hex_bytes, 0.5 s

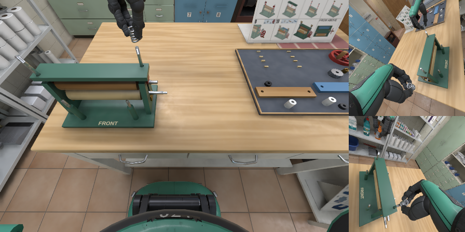R -84 136 281, -2 100 -2, -71 1 70, 9, tips 14 33 124, 24 57 125, 6 56 124, -10 43 56, -22 42 51. L -414 123 248, 0 100 0, -72 0 -70, 6, tips 15 -34 124, 23 -59 126, 6 -51 124, -10 -43 56, -22 -42 51. Base. Head 0 46. Camera 379, 0 86 50, 100 0 0

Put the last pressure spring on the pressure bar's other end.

8027F9858800827802FFF8007F2806800800800800800800800800800800800800800800800800800800FFF800800800800800800800800800800800800800800800800800800800800
